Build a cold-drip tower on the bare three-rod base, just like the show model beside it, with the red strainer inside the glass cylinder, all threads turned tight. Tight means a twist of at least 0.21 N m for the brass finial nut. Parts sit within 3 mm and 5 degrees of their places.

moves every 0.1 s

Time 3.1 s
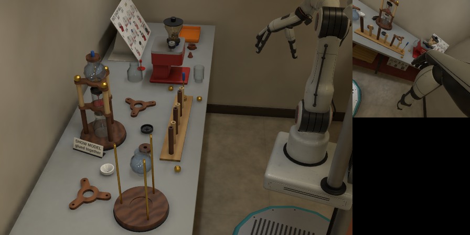C536 R610732698500600500406500535136t521485675i530648677m506649678r482650673l460647646e627651591

R500499499
R494498496500499500500t500506501i500494501m500494500r500494500l500496502
R486496492500497500500t500511501i500489501m500488500r500488500l500492504
R474494485501494500500t500511501i500488500m500488500r500488500
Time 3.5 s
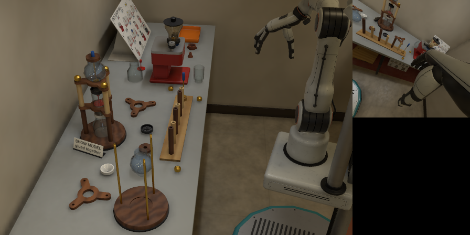C536 R606731695500600500405500532124t521494677i530639678m506640678r482640673l460641649e627650590

R464494479501491500500t500512500i500489500m500488500r500488500
R458496475501490500500t500512500i500488500m500488500r500488500l501497502
R455499474500490500500t500512500i500488500m500488500r500488500l501496502
R454501473500491500500t500512500i500489500m500488500r500488500l500496502
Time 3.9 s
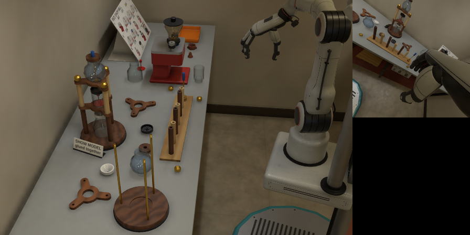C536 R588730685501600501402501518094t521508677i530623678m506624678r482625673l461636651e626650582

R454504473500491501500t500511500i500488500m500488500r500488500l500493503
R455506473500492501500t500510500i500490500m500489500r500489500l500492503
R455507473500492501500t500503500i500495500m500495500r500495500l501490503
R455508472500493502500t500502500i500498500m500497500r500497500l500490501
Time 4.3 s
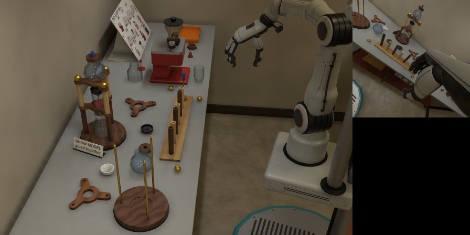C536 R569733673502600502400502506073t521518677i530612678m506613678r482613673l461625655e627650578

R455508472500493502500t500502500i500499500l500488500
R455509472500494502500t500503500l500497500
R456508473500494502500i500497500m500499500l500496500
R456507472500494502500t500508499i500494499m500497499
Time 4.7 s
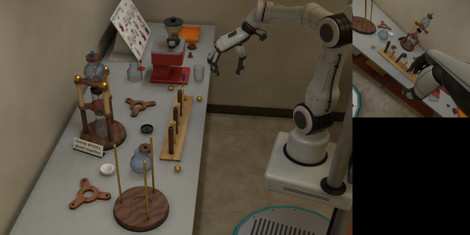C536 R550737661501600502400502496068t521521677i530610678m506611678r482612673l461616655e629650577

R455506472500495502500t500502500i500499500m500499500
R455506472499496502500t500499500i500503500m500501500
R455506472499496502500
R455504472500495502500
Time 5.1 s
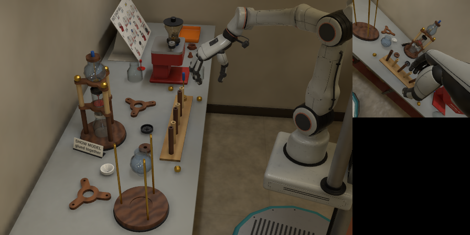C536 R531740648501600502401502490068t521522676i530611678m506611678r482612673l461614655e628650580

R455503472500496502500
R456503472500496502500
R456503472499496502500
R455503472499496502500
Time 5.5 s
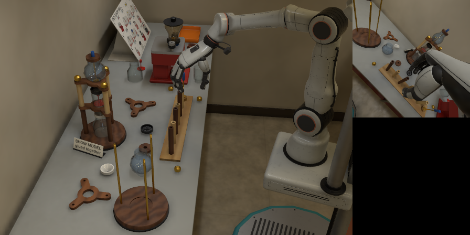C536 R512741636502600501401502483068t521522676i530611678m506612678r482612673l461614655e623650585

R455503473500497502500
R455502473500497502500
R455502472499496502500
R455503472499496502500
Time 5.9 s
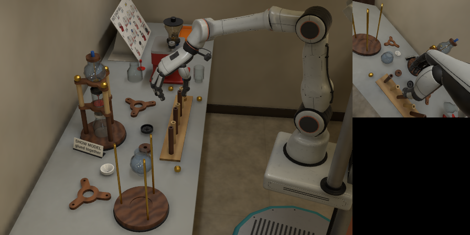C536 R492743623502600501403502478068t521522676i530611678m506612678r482612673l461614655e612651590

R455504473500497502500
R456505473500497502500
R456506472499497502500
R455507473499497502500
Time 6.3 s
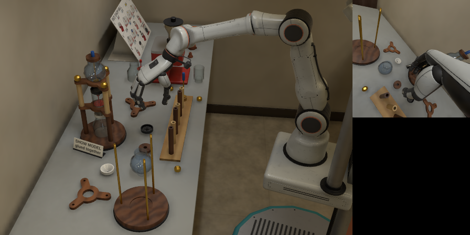C536 R473745611502600501404502473068t521522676i530611678m506612678r482612673l461614655e599655592

R455508473499496502500
R456511473499496502500
R458514474500497502500
R458517475500497502500
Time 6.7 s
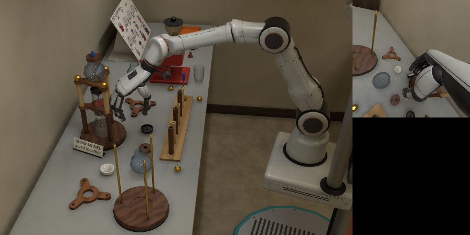C536 R454750599502600501405502468068t521522676i530611678m506612678r482612673l461614655e583662593

R459520476499497502500
R462525477499497502500
R464530478500497502500
R468535481500497502500
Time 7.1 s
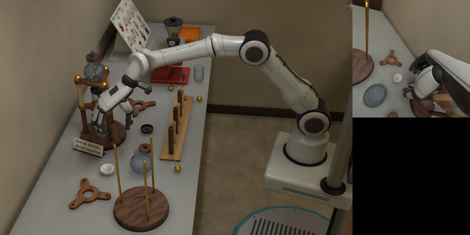C536 R439760590502600501407502463068t521522676i530611678m506612678r482612673l461614655e567673592

R472540484499498502500
R477545487499498502500
R483548490
R489549494
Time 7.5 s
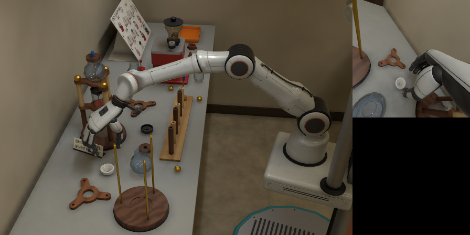C536 R428782583502600500408502460068t521522676i530611678m506612678r482612673l461614655e555686591

R493548496500499502500
R496540499
R499529500
R501516501
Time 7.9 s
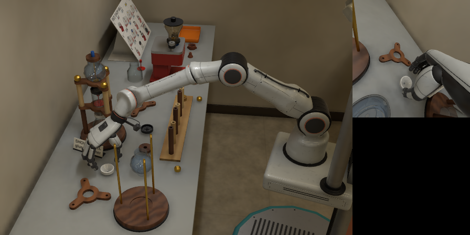C536 R427797582501600500409501459068t521522676i530611678m506612678r482612673l461614655e550694591

R501506501
hold
hold
R501499501
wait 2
R502498501
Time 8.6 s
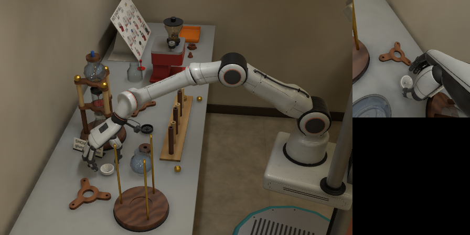C536 R426798582501600500409501459068t521522676i530611678m506612678r482612673l461614655e549695591

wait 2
R501499501
hold
R502500501
R503507502499500501500
